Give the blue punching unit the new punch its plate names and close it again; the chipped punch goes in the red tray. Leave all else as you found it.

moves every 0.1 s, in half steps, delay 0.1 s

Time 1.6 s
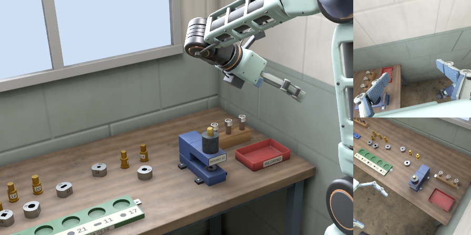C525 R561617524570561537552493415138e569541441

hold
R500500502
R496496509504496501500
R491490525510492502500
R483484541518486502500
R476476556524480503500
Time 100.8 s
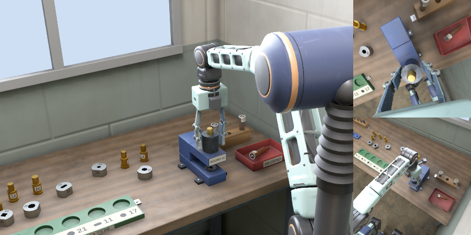C525 R520682584500600500593500537061e561602508

hold
hold
R502500500500500500500
hold
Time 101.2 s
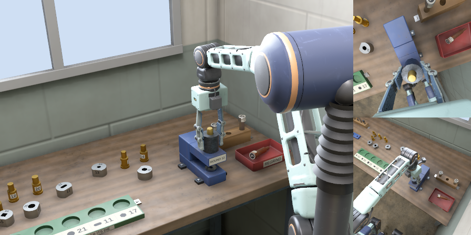C525 R520682584500600500592500539053e562602508

hold
hold
R500500500500548500500
R500500500500594500500
R500500500502612500500
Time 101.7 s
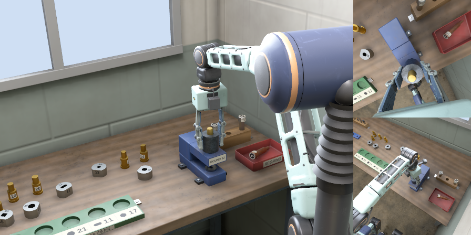C525 R520682584500600500600500505053e560602507

R500500500502612500500
R500500500502614500500
R500500500502614502500
R500500500502614502500
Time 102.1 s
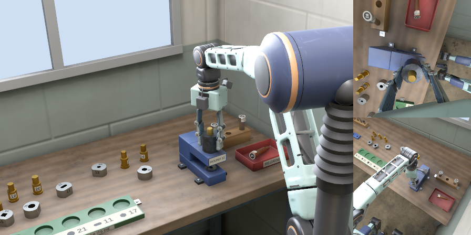C525 R520682584501600500570499428053e555601505

R500500500502614502500
R500500500504612503500
R500500500504612501500
R500500500504612501500
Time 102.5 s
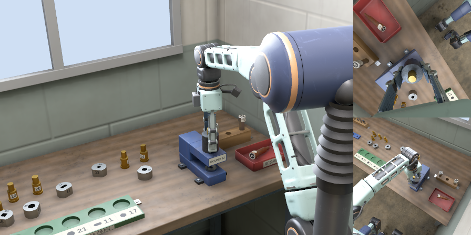C525 R520682584500600499482499402053e551600504

R500500500504614501500
R500500500504614499500
R500500500502614498500
R500500502502614498500
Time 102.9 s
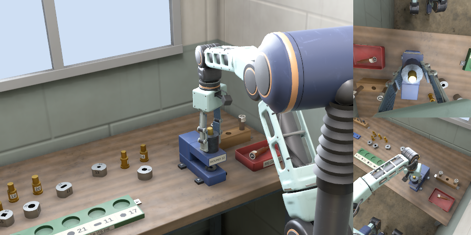C525 R520682584499600499419499441053e547600502

R500500502502612498500
R500500502502612498500
R500500502502612498500
R500500502502612498500
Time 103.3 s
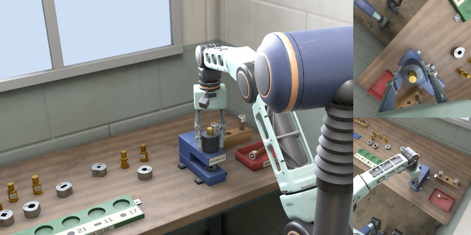C525 R520683584499600500402499521053e543600501

R500500502502614498500
R500500502502614498500
R500498502502614500500
R502498502502612500500
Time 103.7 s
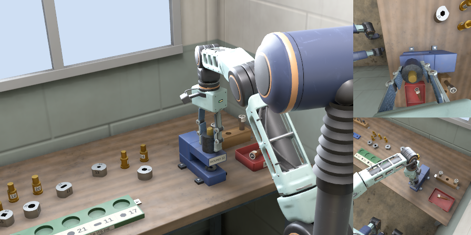C525 R520683584500600500451500587053e538601499

R502498500502614500500
R502498500502612500500
R502498500502614500500
R500498500502614500500
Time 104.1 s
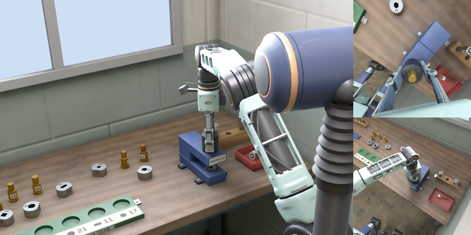C525 R520683584500600499534501594053e534603499

R500498500502612498500
R500498500502614498500
R500498500504608499500
R500498500502574498500
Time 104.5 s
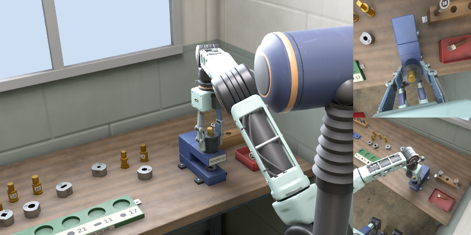C525 R520683585499600500592501538053e529604498

R500498500502540498510
R500498500500516498500
hold
R500502500500500498500
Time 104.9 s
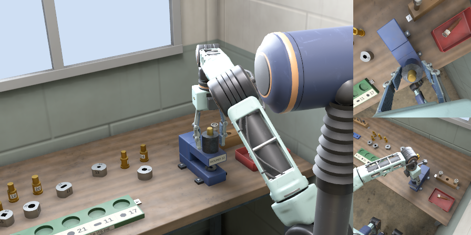C525 R520683585500600500598500520063e528605497

hold
hold
hold
R500502500498452500500
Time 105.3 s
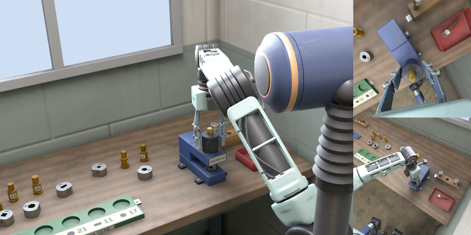C525 R520683585500600500598500520063e528605497

R500500500498406500500
R500500500498388500500
R500500500500388500500
R500500500500388500500
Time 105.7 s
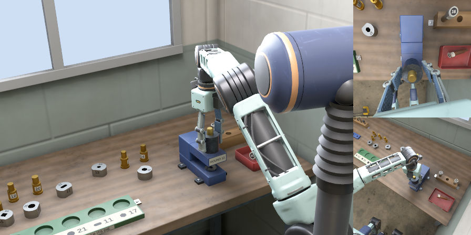C525 R520683584500600500556500583063e532603498

R502500500498386500500
R500500500498386498500
R500500500498388500500
R500500498498388500500
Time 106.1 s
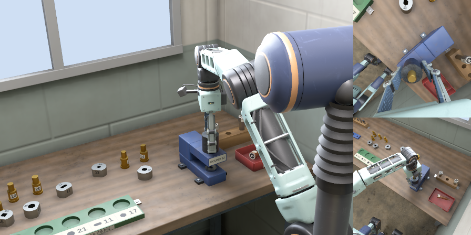C525 R520683584500600500475500597063e537601499

R500500500498388500500
R498500500500388500500
R500498502500386500500
R502500500498386500500
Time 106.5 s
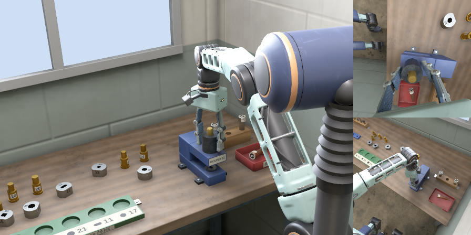C525 R520683584500600500410500544063e542600500

R500500500498388498500
R500500500498388498500
R500500500498388500500
R500502500498388500500
